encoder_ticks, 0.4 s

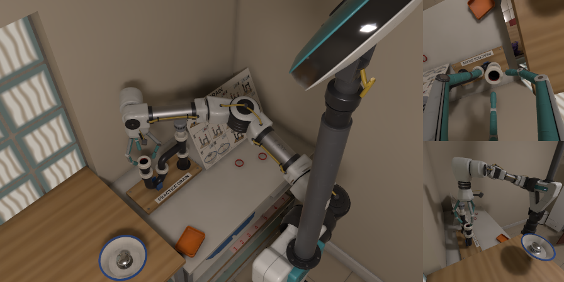R joints 108 11 -96 65 103 -93 14, 708 -17 274, 0 -1 -100, 77 64 -1, 65, tips 0 -39 200, 34 20 200, -34 19 200. Torso joints 311. Base. Camera -142 495 1522, 44 -46 -77, -72 -69 0
3271,2168,950,2784,3224,995,2205,65,0,-39,200,34,20,200,-34,19,200,311,0,0,2048

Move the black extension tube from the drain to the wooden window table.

3247,2174,943,2801,3206,1019,2214,66,0,-39,200,34,19,200,-34,19,200,311,0,0,2048
